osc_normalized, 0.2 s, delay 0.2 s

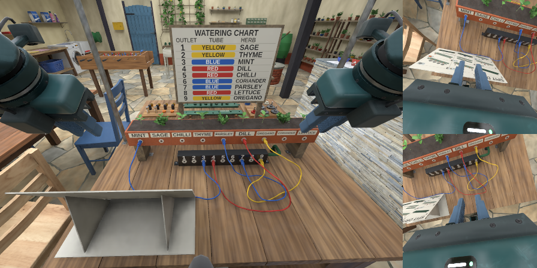R 374 -220 415, 50 -1 -87, 0 -100 1, 25. L 371 221 408, 50 0 -86, 0 -100 0, 25. Base. Head 0 35. Camera 117 0 578, 82 0 -58, 0 -100 0

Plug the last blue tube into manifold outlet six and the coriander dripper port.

[0.000, 0.000, 0.000, 0.000, 0.000, 0.000, 0.54, 0.000, 0.000, 0.000, 0.000, 0.000, 0.000, 0.54, -0.009, -0.063, 0.004, 0.000, 0.000]
